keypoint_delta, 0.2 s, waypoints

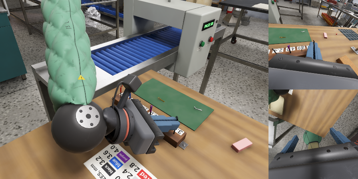R -268 150 152, 0 100 0, -8 0 -100, 110. L 99 302 292, 86 34 38, 41 0 -91, 3. Camera 365, 3 58 81, 100 -4 0

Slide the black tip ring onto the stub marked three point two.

R500500499500500501500500501 L500501500498501504502501496
